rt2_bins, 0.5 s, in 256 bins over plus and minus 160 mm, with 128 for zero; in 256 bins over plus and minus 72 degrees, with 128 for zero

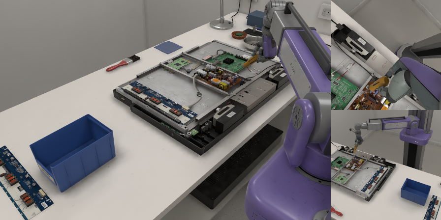R 508 -480 1000, 67 -2 -75, -75 0 -67, 3, tips 15 29 122, 16 61 122, 7 33 70, -8 29 64, -18 31 57. Camera -45 626 1596, 57 -56 -59, -71 -70 -2

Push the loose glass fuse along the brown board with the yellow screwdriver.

0 131 128 128 128 128 128 255 127 128 128 128 128 128 128 128 128 128 128 128 128 128 128
